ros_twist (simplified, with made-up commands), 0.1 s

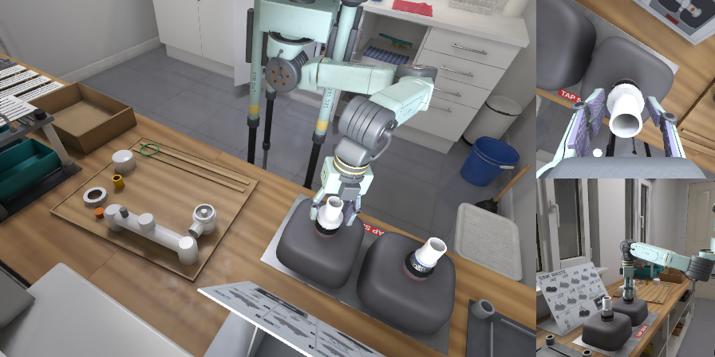R 651 223 144, 0 0 -100, 31 -95 0, 66. Base. Camera 1087 167 659, -68 -15 -72, -29 95 7

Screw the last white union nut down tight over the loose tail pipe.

twist: {linear: {x: 0.000, y: 0.000, z: 0.080}, angular: {x: 0.00, y: 0.00, z: 0.00}}
gripper: {position: 0.066}
cmd_vel: {linear: {x: 0.000, y: 0.000}, angular: {z: 0.00}}
